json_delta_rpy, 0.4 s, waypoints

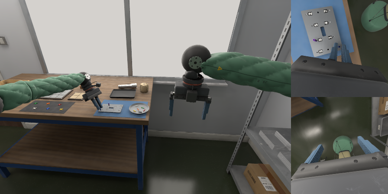R 640 -49 231, 0 0 -100, 0 -100 0, 110. L 910 476 32, -17 -48 -86, -94 33 0, 13. Camera 155 21 554, 86 17 -47, 19 -98 0

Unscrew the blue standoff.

{"right": {"position": {"x": -0.4, "y": 0.2, "z": -0.3}, "rotation": {"roll": 0.1, "pitch": -0.1, "yaw": 0.0}}, "left": {"position": {"x": 1.1, "y": -0.5, "z": 0.3}, "rotation": {"roll": 0.2, "pitch": 0.0, "yaw": -46.8}, "grip": 0.00}}
